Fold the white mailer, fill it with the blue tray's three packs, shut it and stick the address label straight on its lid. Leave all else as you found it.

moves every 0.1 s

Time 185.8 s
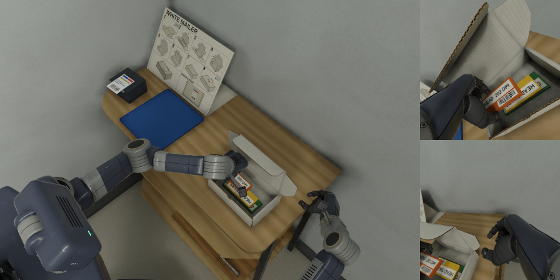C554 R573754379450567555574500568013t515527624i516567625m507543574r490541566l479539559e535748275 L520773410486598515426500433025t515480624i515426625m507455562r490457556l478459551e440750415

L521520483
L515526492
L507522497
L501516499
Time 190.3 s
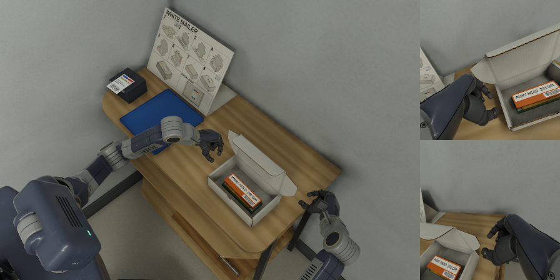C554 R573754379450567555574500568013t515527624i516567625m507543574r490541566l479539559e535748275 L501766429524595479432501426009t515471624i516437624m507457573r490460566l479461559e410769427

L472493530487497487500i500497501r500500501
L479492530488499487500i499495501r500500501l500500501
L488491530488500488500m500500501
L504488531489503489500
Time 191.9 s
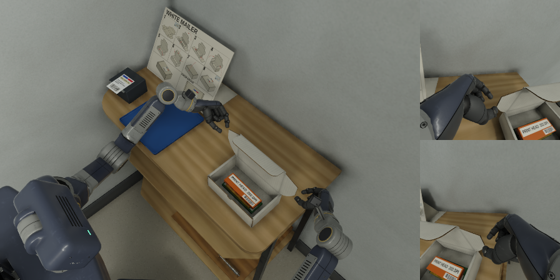C554 R570757384450567555574500567006t515532624i516563625m507543574r490541566l479539559e535750277 L510757451550567445426500433008t515470624i516436625m506456574r490460566l479461560e412769426

R486508515 L512508482t500497499i500503499m500500499r500500499
R487507513l500500501 L511508485t501493498i501508498m500500497r500500497l500500497
R492503507t500498500 L507504491t501488497i502512497l501500497
R497500502 Lm500500497r500500497
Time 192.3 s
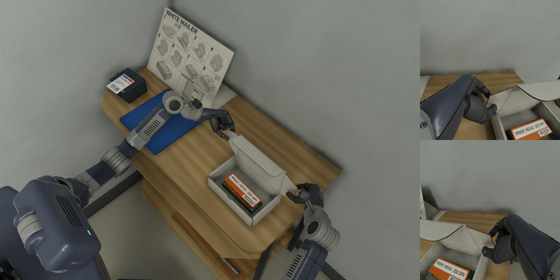C554 R565760390450567555574500567009t515530625i516564626m507543574r490541566l479539560e534752279 L515760445550567445426500433000t516463622i516443623m506456571r490460564l479461557e414772424

Lt499508502i499492502m500500502r500500502l500500502
Lt499512503i498488503r500500502l500500502
Lt499512503i498488503m500500503
Lt500504501i499497501m500500502r500500501l500500501
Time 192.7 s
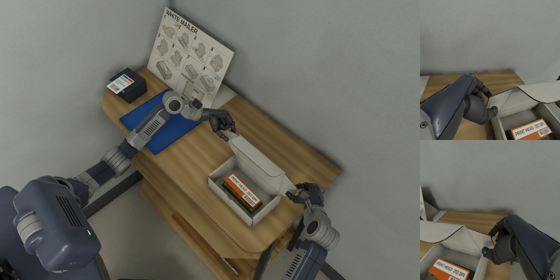C554 R565760390450567555574500567009t515529624i516564626m507543574r490541566l478539560e534752279 L515760445550567445426500433010t515471624i515434626m506456573r490460565l479461559e414772424

Rt500506500i500494500 Lt500494500i500505500
Li501507500
Ri501493500 Lt500494500i501507500
Rt500505500i501493500 Lt500495500i501507500
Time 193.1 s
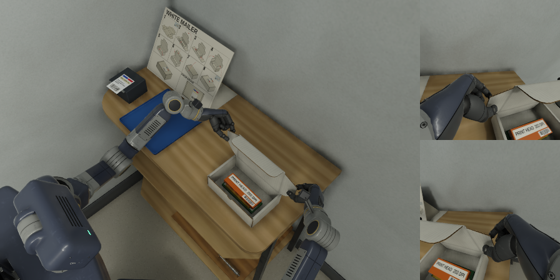C554 R565760390450567555574500567001t515535624i516558626m507543574r490541566l478539560e534752279 L515760445550567445426500433002t515466624i516440626m506456574r490460566l478461559e414772424

Rt500505500i501493500 Lt500496500i501507500
Rt500505500i501493499 Lt500496500i501507500
Rt500505500i500498499 Lt500496500i501506499
Rt500506498i501492498 Li500503499
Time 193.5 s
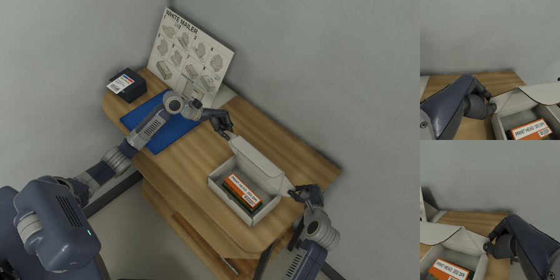C554 R565760390450567555574500567000t515538625i517553626m507543574r490541566l478539560e534752279 L515760445550567445426500433000t515462625i517447626m506456574r490460566l478461559e414772424

Rt502519492i504480492m500500498r500500498l501501498 Lt501488495i502513495m500500499r500500499l500500499
Rt504530485i506469484m500500497r500500497 Lt503475489i504524489m500500497r500500497l501500497
Rt504533482i507466481m500500497l501500497 Lt505466482i507531482
Rm500500497r500500497l501500497 Lm500500497r500500497
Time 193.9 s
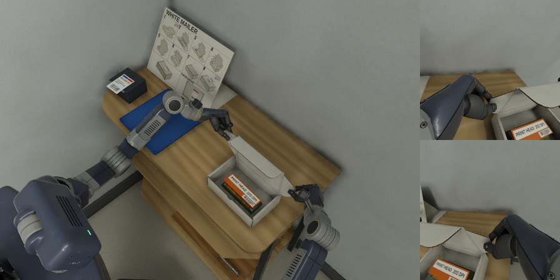C554 R565760390450567555574500567000t515540624i517551626m507543571r490541563l479540558e534752279 L515760445550567445426500433000t515461624i517450625m506456572r490460563l479461557e414772424

Rm500500497r500500497 Lt505464482i507532482m500500497r500500497l501500498
Rm500500497r500500497l500500498 Lm500500497l500500498
Rm500500497r500500497l500500498 Lt505465482i507533481m500500497r500500497l500500498
Lt505467483m500500497r500500497l500500498
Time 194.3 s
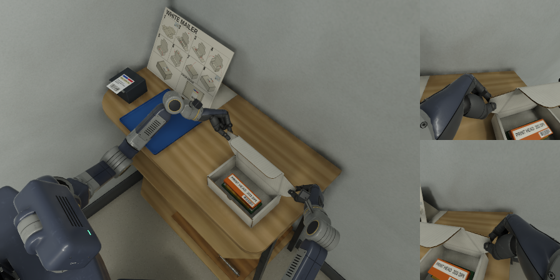C554 R565760390450567555574500567000t515540624i517551626m507544567r490541559l479539554e534752279 L515760445550567445426500433000t515460624i517449626m506456568r490460560l479461554e414772424

Rm500500497r500501497l500501498
Lm500500497r500499498l500499498
R497499498500503500500e500497495 L497499497500497500500
R494499496500508500500t505532484m500501498r499501498l500501498e499496486 L495500494500492500500e492507499
R490499494500513500500 L493500491500487500500m500499498r499499499l500499499
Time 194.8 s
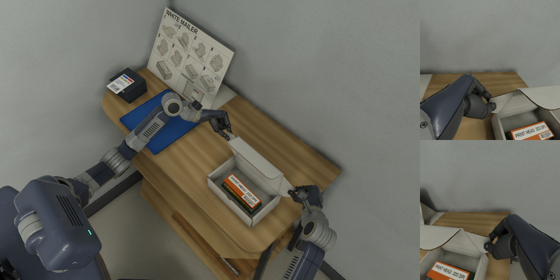C554 R564760389453567558578500562000t515540624i517551626m507544564r490542557l479541552e534751275 L514760445553567448430500429000t515460624i517449625m506456565r491459558l479460552e412773424

R487500493500516500500 L492500489500484500500
R486500494500517500500 L492500487500483500500
R485500497500517500500 L495501486500483500500t506466483r500499499l500499499
R484500499500517500500e501484495 L498501484500483500500
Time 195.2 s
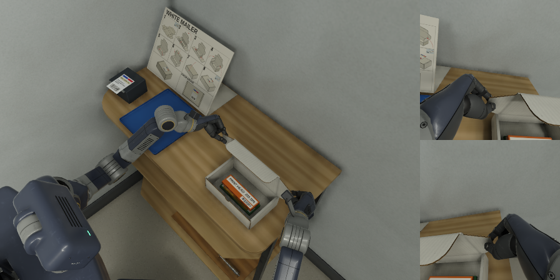C554 R561760386470567568592500540000t513541624i517551626m507545563r490542556l478541551e533747267 L511760441565567464451500413000t513459624i517449626m506455563r490459557l478459551e408780421

R482500501500517500500 L499501482500483500500
R480500504500517500500 L501501480500484500500
R479500507500517500500 L504500479499484500500t509469483r500499500
R479500510501516500500t507530485i508465480r500501500 L507501478499484500500t507470484i508536479e517498494
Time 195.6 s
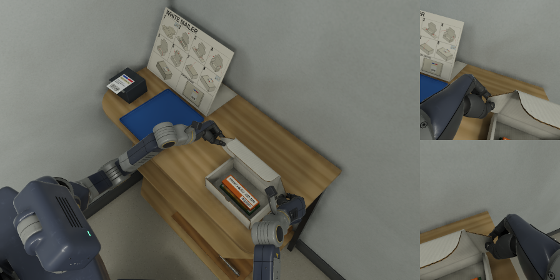C554 R556760385491567573599500513000t514542623i516553626m507545563r490542556l478541551e534744268 L510760437572567483477500403000t513457623i516446626m506455563r490458556l478458551e411783418

R480501511501516500500 L509501479500484500500e519496494
R483502511500517501500 L508502482500484501500e522495493
R484502511499517501500t502532483 L508502483500484501500e524494492
R487502509500512500500 L508502486500487500500e520494493
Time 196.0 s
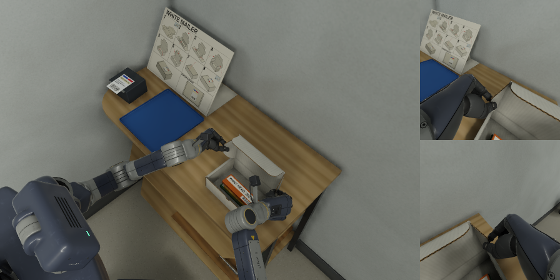C554 R551760388510567574599500486000t517540624i516552626m507545563r490543556l478541551e536742280 L512760432574567503504500400000t517460624i516447626m506455563r490457556l478458551e419780415

R492501506500505500500 Lt501467483i508535480
hold
Rt500533483i507466481
hold
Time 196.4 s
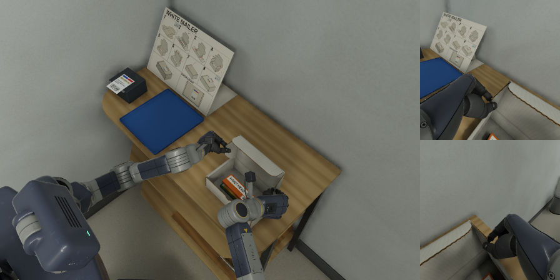C554 R550760389515567573598500480000t517540624i516552626m507545563r490543556l478541551e536741284 L513760431574566508510501401000t517460624i516447626m506455563r490457556l478458551e422780414

Lt499467483i507536480
Rt499517493i504481492 Lt499482493i504519492
Rt501500500i500499500 Lt501500500i500501500
Rt500498500i500501500 Lt500501500i500499500
Rt500497500i500502500 Lt500503500i500498500
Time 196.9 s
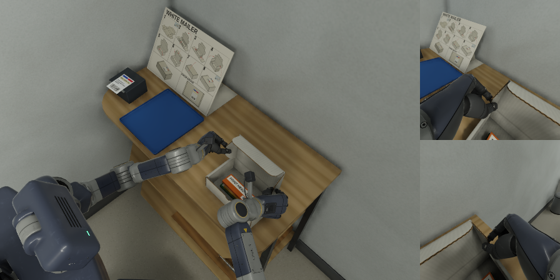C554 R550760389515567573598500481000t518537625i516555626m507545563r490543556l478541551e536741284 L513760430574566508510500400000t518462625i516445627m506455563r490457556l478458551e422779414

Rt499497500i500503500 Lt499503499i500497499
Rt499493500i499509500m500500502r500499502l500499501 Lt499507499i499492499m500500502r500501502l500501501
Rt498485500i498519499m500499505r500497503l501497503 Lt499515500i499483499m500501505r500501504l501503503
Rt498482500i499524497m500499504r500498506l500498505 Lt498519500i499476497m500501504l500501504
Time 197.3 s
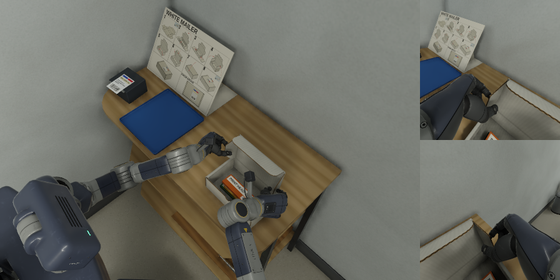C554 R549761390514567573598500482010t517530625i515565626m507544565r490541558l478540552e536742284 L513760430574567507509500400009t517469624i515435626m506456565r490458558l478459552e422780414

Rt498487500i500520496m500499507r500499504 Lt498514500i500480497m500501506r500501506l500501503
R499500500i501513496m499500506r500500503l500500502 Lt499507500i501487497m500500506l501501505
Ri501500500m499500506r500500502l501500502 Li500500501m500500506r500501505
Ri500493503r500500502 Li500506502r500500502l501500504
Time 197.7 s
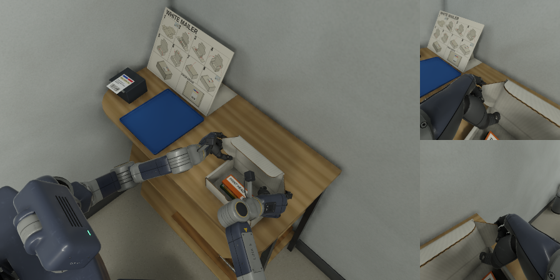C554 R549761390513567573598500482032t515517625i515585622m506543573r490540562l478539556e536742284 L514761430574567506508500400032t515483624i515415623m506457573r490459564l479461558e422780414

Rr500500502l501500502 Li500508502r500500502l500500502
Ri500493502r500500502l500500502 Li500507501
R500498498500497500500i500495500r500500502 L497499501500503500500i500506501
R503497494500493500500i500495500r500500502 L494497504500507500500i500505501
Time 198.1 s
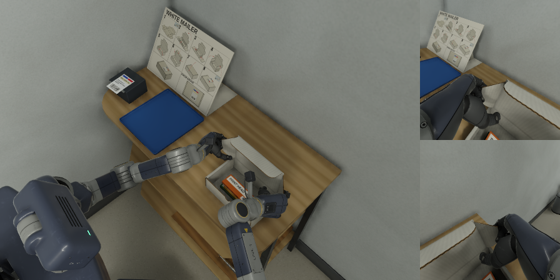C554 R550761390512567573599500483029t515517625i515578626m506543574r490540565l478539559e536742283 L513760430574567505507500400029t515483625i515422625m506456574r490459566l479461560e421780414

R506496489500487500500 L489495508500513500500i500505500
R509494482500481500500i500498500e494501456 L482493512500519500500i500502500
R512492478500478500500i500501500e490500453 L479492515500522500500i500499500
R515491478500478500500e489499460 L479492519500522500500i500498500
